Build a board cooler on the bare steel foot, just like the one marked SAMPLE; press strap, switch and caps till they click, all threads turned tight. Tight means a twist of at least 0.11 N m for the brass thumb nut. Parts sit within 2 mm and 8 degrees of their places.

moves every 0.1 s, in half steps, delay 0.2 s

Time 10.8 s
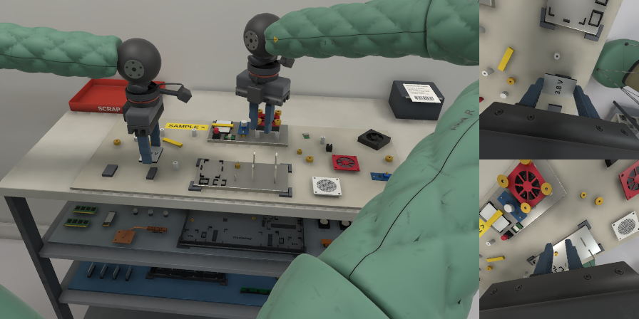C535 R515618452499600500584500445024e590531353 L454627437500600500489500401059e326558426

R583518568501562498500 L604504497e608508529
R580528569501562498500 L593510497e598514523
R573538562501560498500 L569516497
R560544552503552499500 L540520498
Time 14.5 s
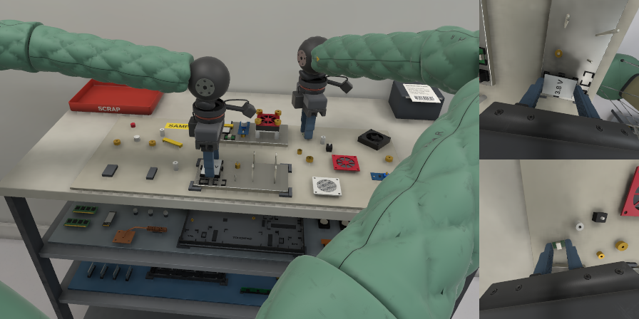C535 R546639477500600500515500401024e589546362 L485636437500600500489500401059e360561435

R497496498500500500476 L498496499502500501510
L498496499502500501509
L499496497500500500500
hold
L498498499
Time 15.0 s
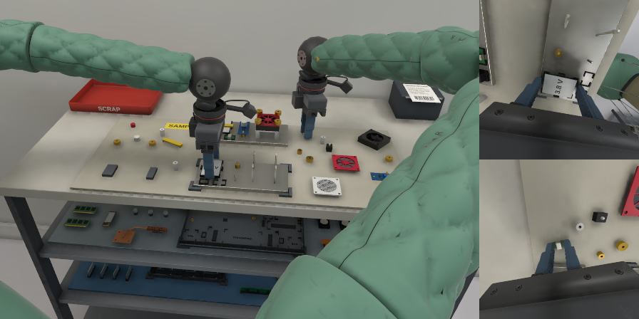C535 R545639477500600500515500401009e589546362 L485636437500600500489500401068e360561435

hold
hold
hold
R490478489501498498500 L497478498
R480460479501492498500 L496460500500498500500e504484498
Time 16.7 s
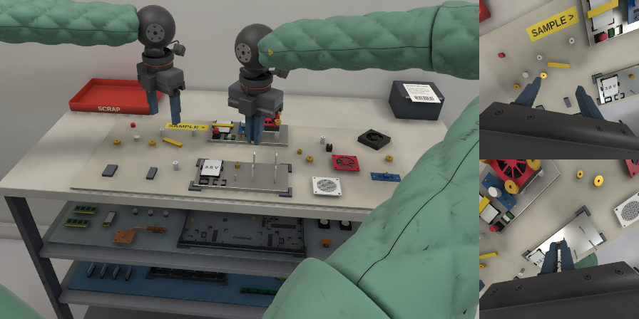C535 R507621440500600501587500452008e593535352 L454618464500600500580500440068e334551427

R436532436499456502500e485520529 L491512507
R454544452500466500500
R471542471500480500500
R488532488 L502496497
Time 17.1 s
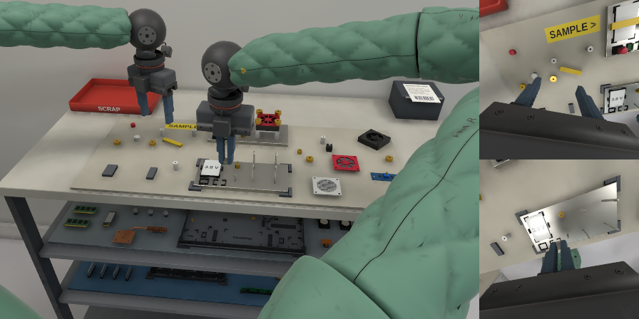C535 R492626426500600500599500484008e591535354 L449621468500600500585500448068e331552426

R497522493
R500514496
R499506497
R501504498
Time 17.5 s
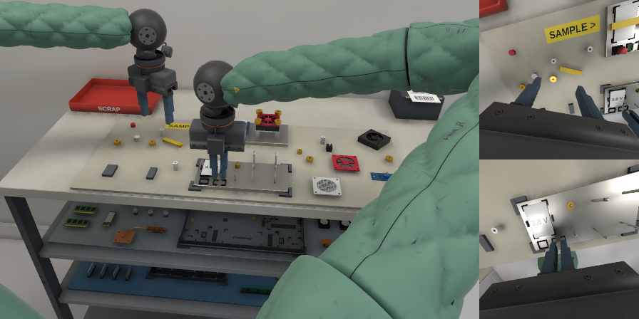C535 R489633423500600500599500490008e590539357 L450621468500600500585500448068e331552426

hold
hold
R498498499
hold
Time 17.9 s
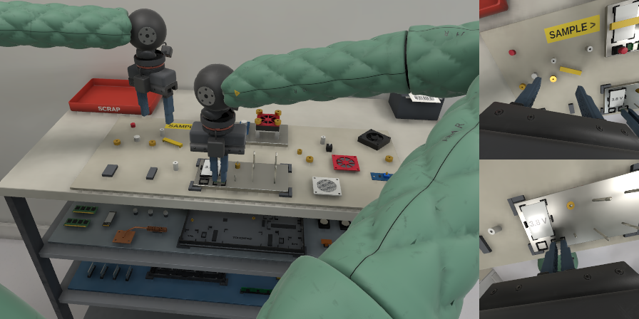C535 R489634423500600500599500489008e590540358 L450621468500600500585500448068e331552426

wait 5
R501498498 L501496498
hold
hold
R501496498
hold
hold
hold
hold
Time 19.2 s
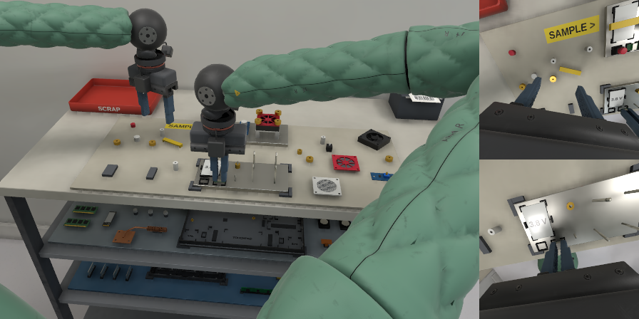C535 R490634423500600500599500489008e590540358 L450621468500600500585500448068e331552426

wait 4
R499500497
R498502499
R498504499
R498504499
R499502497
R501502498
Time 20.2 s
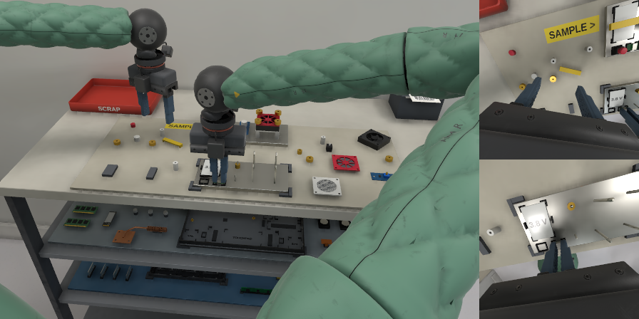C535 R489635424500600500599500489008e590540358 L450621468500600500585500448068e331552426

R501502498
R499502497
hold
L501498498
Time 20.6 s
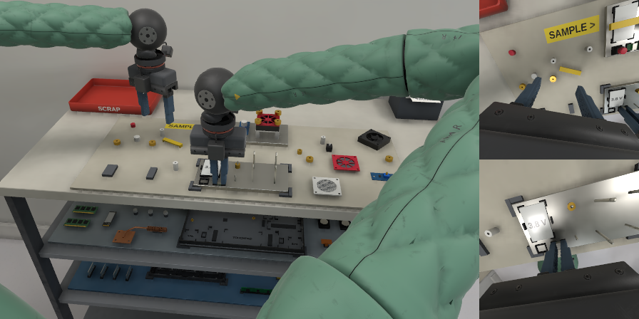C535 R489636424500600500599500489008e590541358 L450621468500600500585500448068e331552426

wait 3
R501500498499500502510
R501500498500500500507
R501500498500500500500
hold
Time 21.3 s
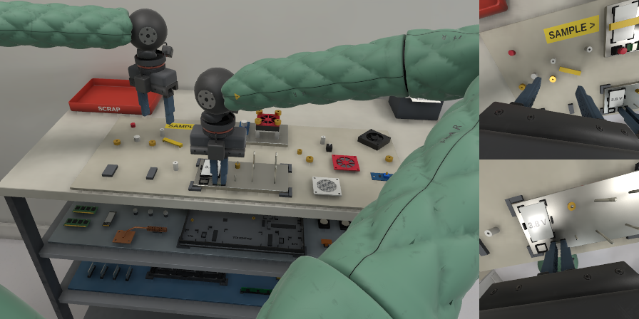C535 R489636424499600500599501489008e590541358 L450621468500600500585500448068e331552427

R499488497e494498506 L502494497
R499466497 L509490496
R511444504500508500500 L519498495
R535432516500526500500 L528522496
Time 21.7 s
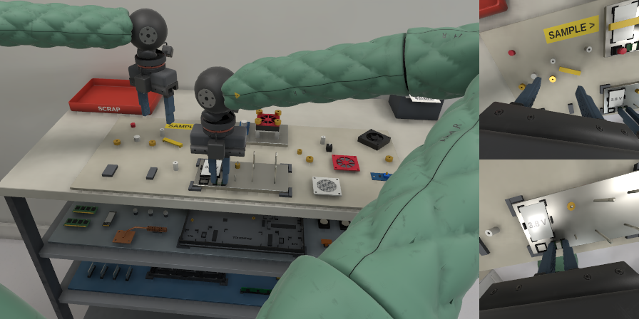C535 R489635424500600500599500489015e590540358 L450621468500600500585500448068e331552427

R561438531500544500500e516482470 L531542495
R583452545500556500500e519486467 L526552495
R594472549500562500500e521500473 L515542498
R601482553500566500500e520508477 L507530497
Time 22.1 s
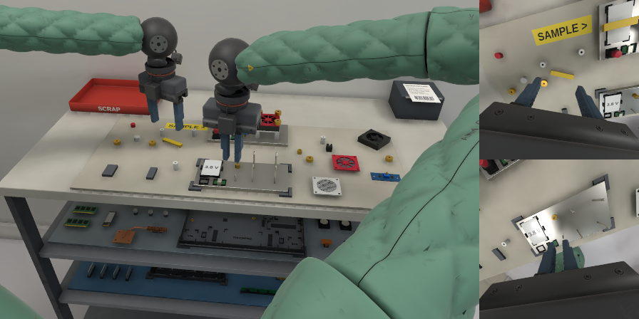C535 R498623428499600500595501467015e593535352 L456627467500600500585500448068e336554429

R600492550500566500500e516512484 L502516497
R599498549501564498500e512512491 L499506497
R601502553501564498500e508514498
R599508552501564498500e506520506
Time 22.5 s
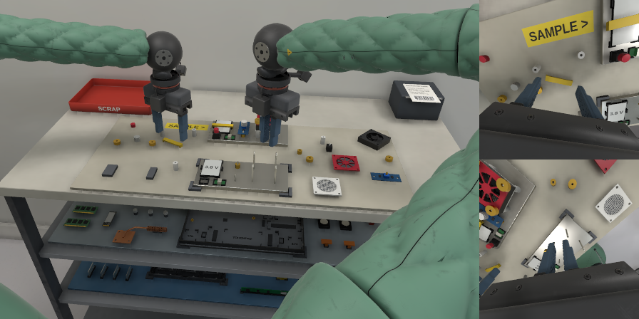C535 R520620440499600500569501427015e598535345 L457633467500600500585500448068e338557430

R598514551501564498500e503522511
R598520551501564498500e498518515
R590526549501560498500e494522522
R579532543501552498500e494526526 L498496499
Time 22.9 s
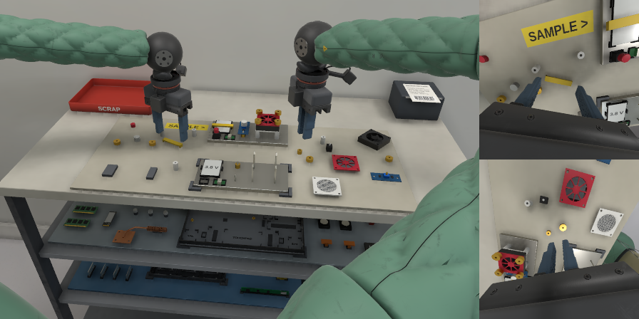C535 R541623451499600500528500404015e601537342 L458633467500600500585500448068e338557430

R556532531501536498500e494528526
R535530519e495528525
R515520506e492518521
Re492510518
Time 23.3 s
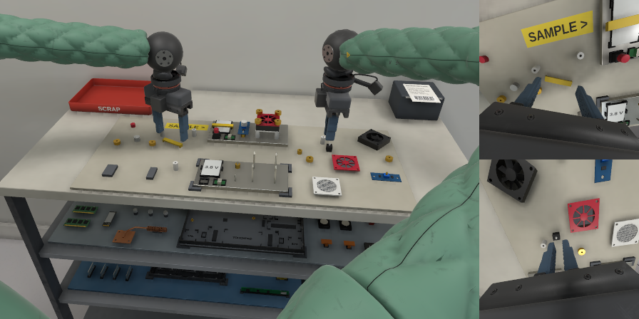C535 R557630459500600500494500400015e601540344 L458633467500600500585500448068e338557430

R497496501
R497496498500500500500
R498498499
hold
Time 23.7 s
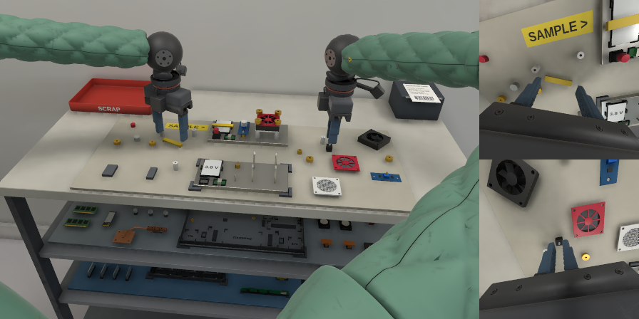C535 R558632460500600500495500400015e601541345 L458633467500600500585500448068e338557430

hold
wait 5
R497496498 L496498500
hold
hold
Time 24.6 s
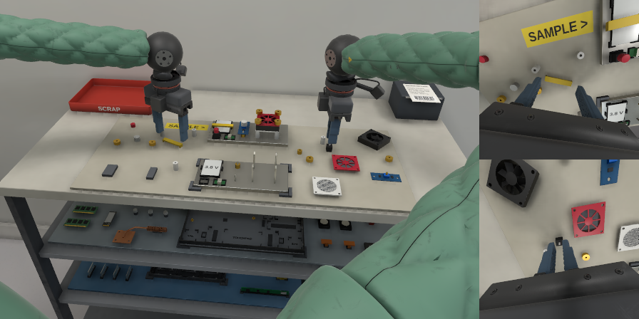C535 R558632460500600500495500400015e601542345 L458633467500600500585500448068e338557430

hold
R497496498500500500511 L497508498
L496520500
L496524500
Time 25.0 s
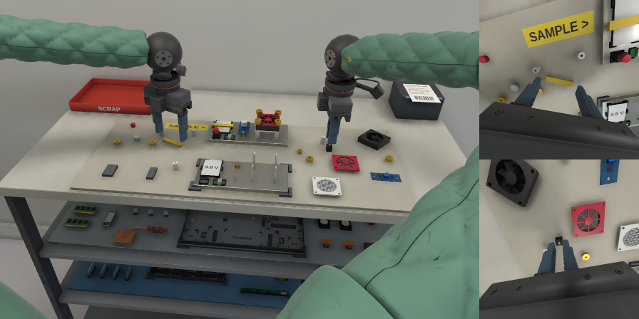C535 R558632460500600500495500400015e601541345 L457633467500600500585500448068e338557430

R498496499 L498520499
L499512497
L498506499
hold
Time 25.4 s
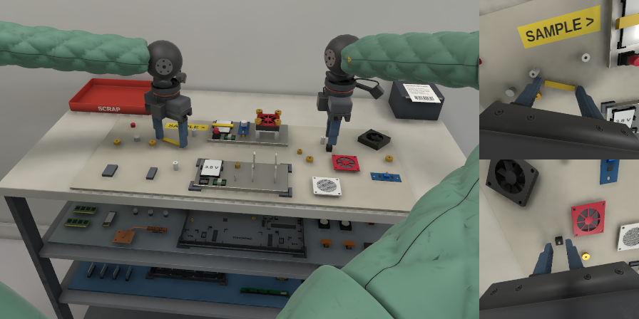C535 R558632460500600500495500400026e601541345 L457638468500600500585500448068e338560431

hold
hold
L498496499500500500477
hold
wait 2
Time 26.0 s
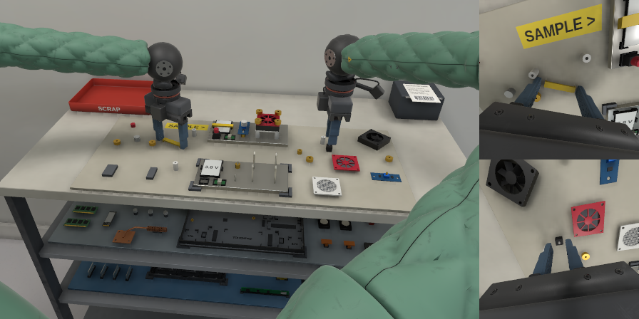C535 R558632460500600500495500400026e601541345 L457639468500600500585500448068e338561431

hold
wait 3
L503482490500498500500e512494503
L511466481500494500500e521484503
L530458462500484500500
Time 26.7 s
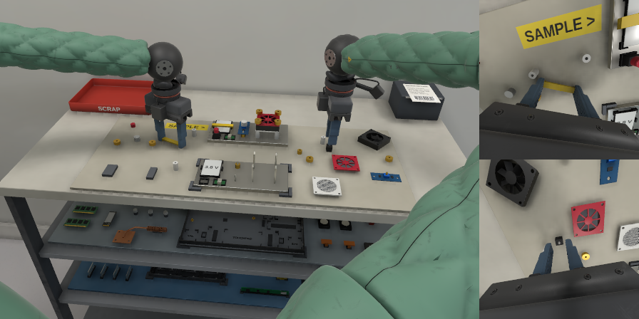C535 R558632460500600500495500400026e601541345 L457639468500600500585500448057e338561431

L548460442500474500500
L560466431500470500500
L562474427500470500500e559480510
L564482424500470500500
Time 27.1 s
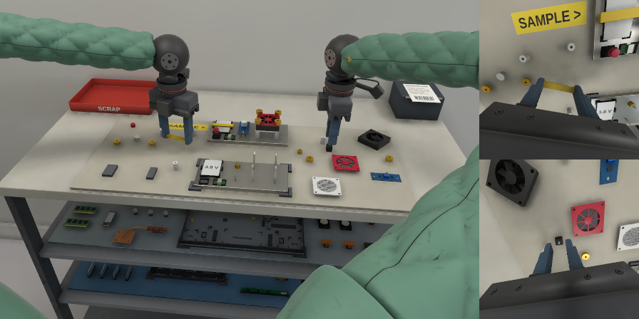C535 R558632460500600500495500400026e601541345 L463632460500600500591500458057e342555431

L563488426500470500500
L557500431498474499500
L544508445499478497500e550504509
L528516465501486498500
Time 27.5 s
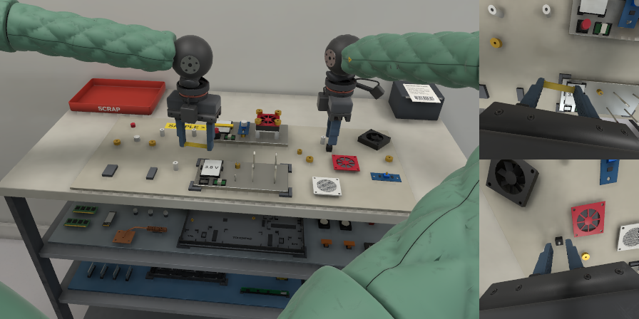C535 R558632460500600500495500400026e601541345 L477628445499600500598501479057e353550432

L514516480
L503516490
L499512497
L498508499
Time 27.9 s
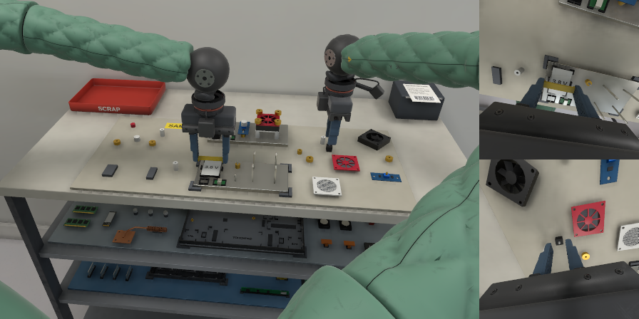C535 R558632460500600500495500400026e601541345 L484631437500600500599501490057e361550433

L498502499
hold
hold
hold
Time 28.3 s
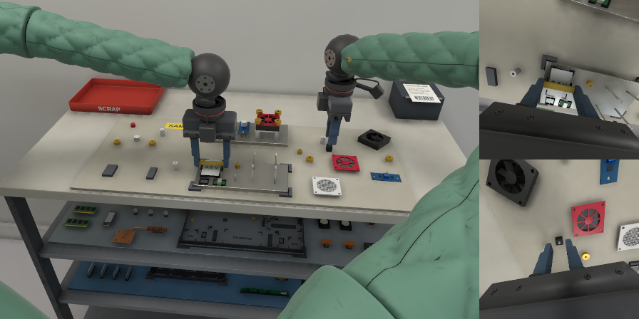C535 R558632460500600500495500400026e601541345 L485634437500600500599500489057e361551434

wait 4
L498498499
hold
hold
hold
R498502499500508500500 L497498498
R497510498500514500500e500530516 L496500500
R497520498500512500500e507548516 L497504501
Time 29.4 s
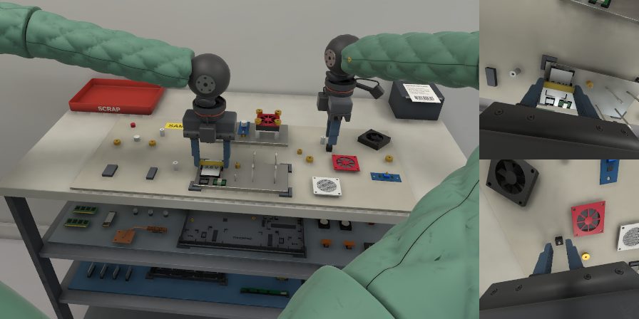C535 R558632460500600500494500400026e601541345 L485634437500600500599500489057e361551434

R498526499e504544516 L500506500
R498520499 L499506497
R497508498 L497506498
R497498498 L496504500
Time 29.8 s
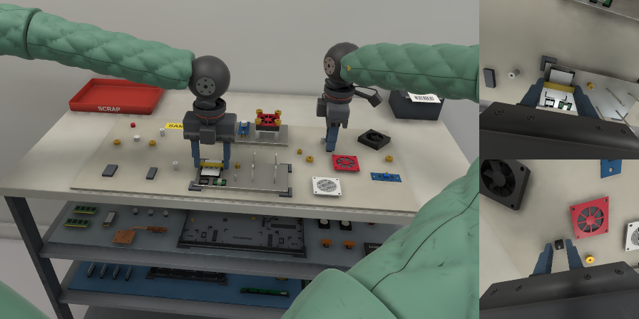C535 R558637460499600500487500401026e603547345 L485635437500600500599500489057e361552434

L498506499
L498508499
L498512499
L498514499
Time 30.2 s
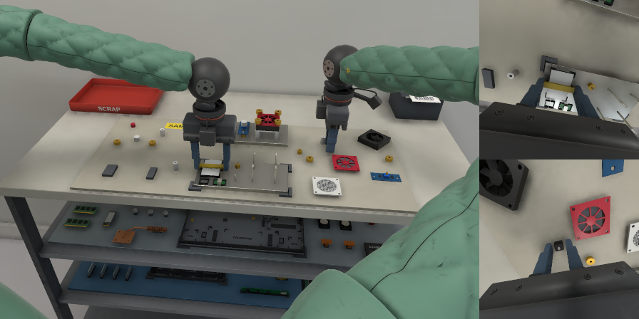C535 R558638460500600500488500401026e603548346 L484636437500600500599500489057e361552434

L498516499
hold
hold
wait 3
L497508498
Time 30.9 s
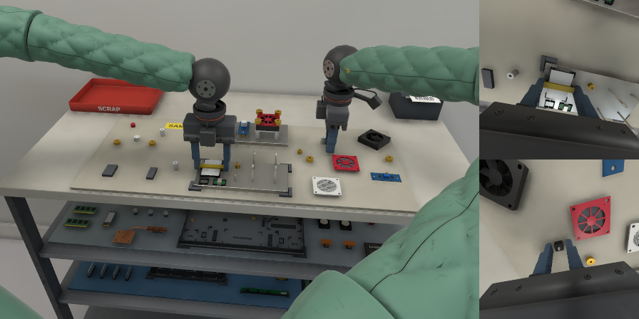C535 R558638460500600500488500401026e603548346 L485636437500600500599501489057e362553434

L497502498
L497498498
L497494498
hold
hold
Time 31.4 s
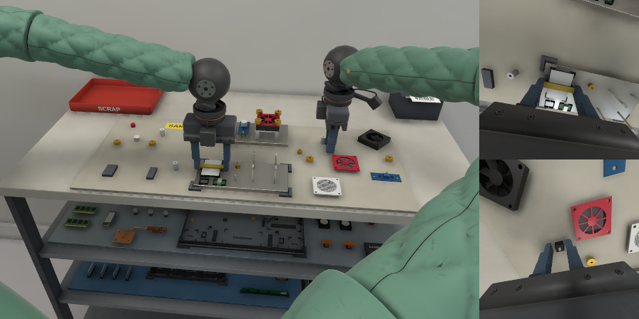C535 R558638460500600500488500401026e603548346 L485636437500600500599500489057e361553434

hold
hold
R498498496500500500481 L498494499498500499510
L498494499498500499507
R498496499
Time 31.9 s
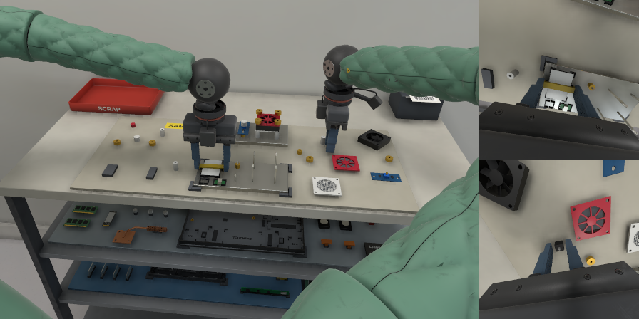C535 R558638460500600500488500401026e603548346 L485636437500600500599500489057e361553434

hold
hold
hold
hold
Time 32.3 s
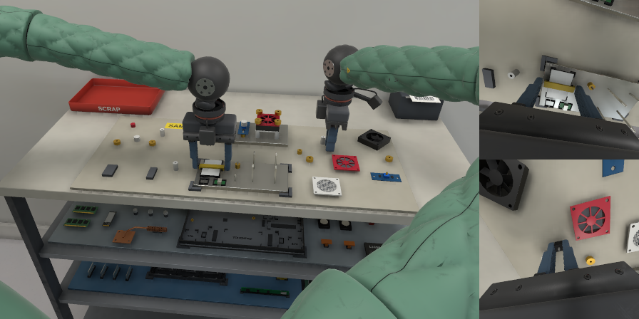C535 R558638460499600500488500401015e603548346 L484636437500600499599500489064e361553434

hold
R490480494 L497480498e507494500
R477462488501494498500 L496462500
R452448476501474498500 L486450508
R428450464500456500500 L471456522
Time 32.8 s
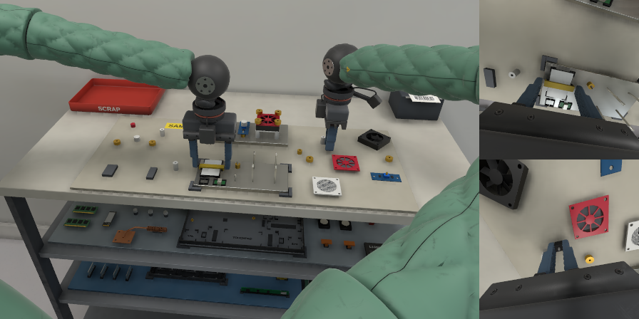C535 R557636460500600500488500401015e603547345 L484634437500600499599500489064e361552434

R412454460500446500500 L451462543
R408462459499444502500e485488514 L433472558e450504491
R404468457499442502500 L423482566e443508490
R404470454500442500500 L421486570e445512491
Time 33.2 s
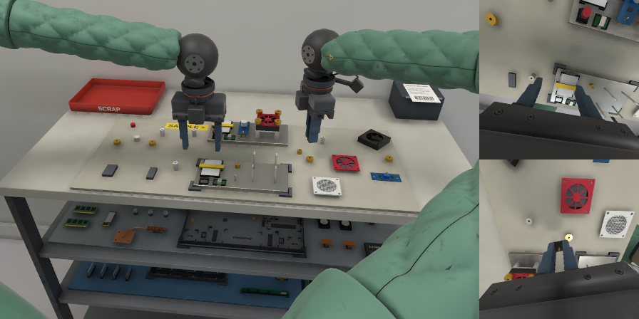C535 R542626452500600501520501402015e602543344 L477625443500600500599500489064e354548432

R406476454500444500500 L425490567e453518493
R404480454497444501500 L422494568e451522492
R402484453497444501500 L421500570e454522491
R401488455500444500500 L422502568e458522492
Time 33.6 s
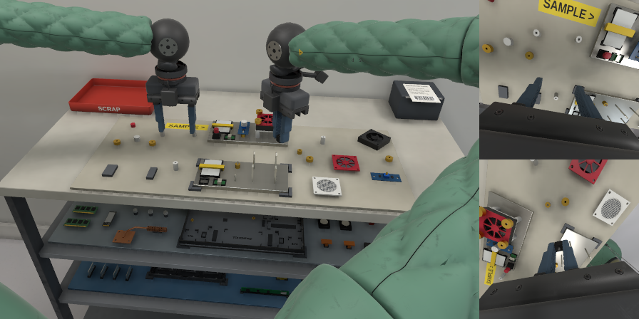C535 R522621443500600501559501419015e600539345 L461623458500600499599500489064e341549429

R402494453500444500500 L422504568e463522492
R400500452500442500500 L422508568e467520492
R402508453499442502500 L424512569502500501500
R410520456499446502500 L426516566
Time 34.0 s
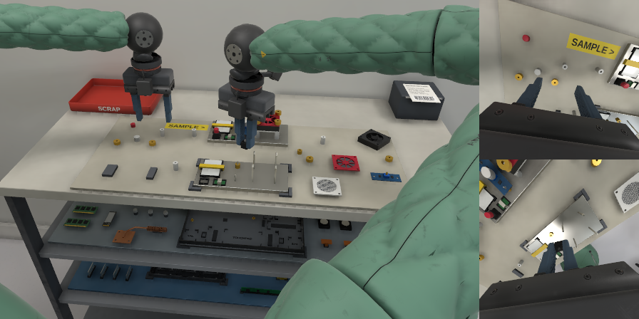C535 R501619434500600500587500450015e595537351 L445624473500600499599500489064e329552426

R425534462499454502500 L435524559
R445544472500466500500 L450528545
R470540484500482500500e482522531 L470526527e501520505
R489532491 L486518512e508514507
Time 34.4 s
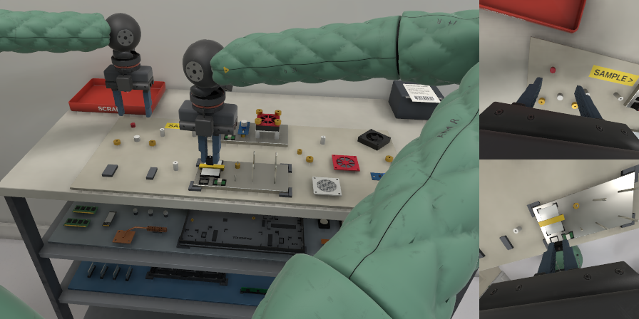C535 R483625426500600500599500485015e588539360 L430629487500600499599500489064e322557424

R499518495 L495510501e510508506
R502512497 L498502499e512510507
R501508498
R501504498
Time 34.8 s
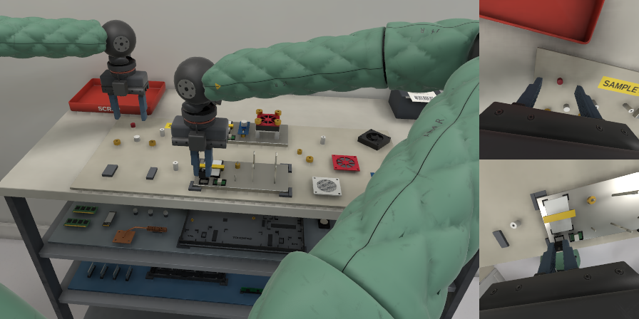C535 R480632424500600499599500490015e586541364 L427633490500600500599500489064e320558423

R501502498
hold
hold
hold
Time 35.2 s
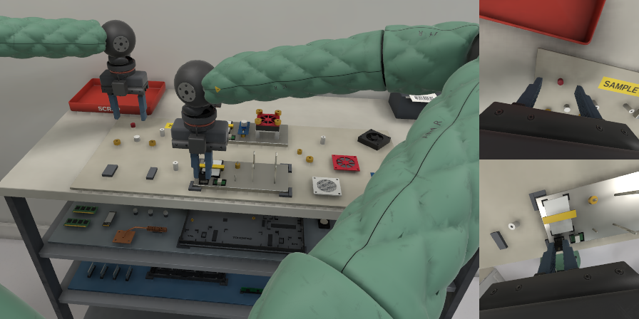C535 R480633424500600499599500489015e585542364 L426633490500600500599500489064e320559423

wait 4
L502496497
R504498498 L505496496
hold
hold
hold
